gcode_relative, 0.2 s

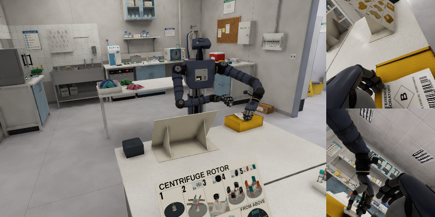R 440 165 156, 83 30 -47, 43 19 88, 31, tips 14 24 124, 21 70 125, 4 70 125, -13 70 122, -28 72 109. L 616 226 95, -5 -6 -100, -61 79 -2, 37, tips 16 -21 124, 21 -74 125, 4 -72 125, -13 -74 122, -27 -76 109. Base. Camera 2010 -553 726, -94 8 -34, 10 99 -5

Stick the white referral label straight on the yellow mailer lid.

T1 G91 G1 X-2.0 Y-0.9 Z1.2 A0.0 B0.0 C0.0 S31.3
T2 G91 G1 X0.0 Y0.0 Z0.0 A0.0 B0.0 C0.0 S43.3
T2 M100 (thumb) -1.1 1.1 0.0
